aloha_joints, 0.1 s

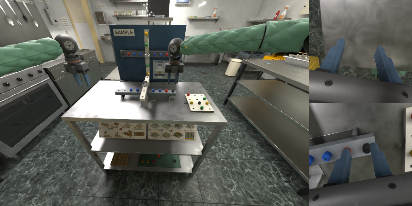R joints 118 34 -113 100 -69 80 -119, 786 -112 123, 0 0 -100, -3 -100 0, 32. L joints 107 67 -94 106 99 -99 -149, 724 442 142, 0 0 -100, -14 -99 0, 50. Torso joints 537. Camera 149 4 430, 80 0 -61, 1 -100 0
[1.862, 1.162, -1.646, 1.844, 1.726, -1.720, -2.596, 0.46, 2.054, 0.600, -1.976, 1.742, -1.207, 1.388, -2.082, 0.29, 0.537]

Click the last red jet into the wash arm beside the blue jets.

[1.862, 1.162, -1.646, 1.843, 1.726, -1.720, -2.597, 0.46, 2.047, 0.671, -2.003, 1.761, -1.238, 1.384, -2.132, 0.29, 0.537]
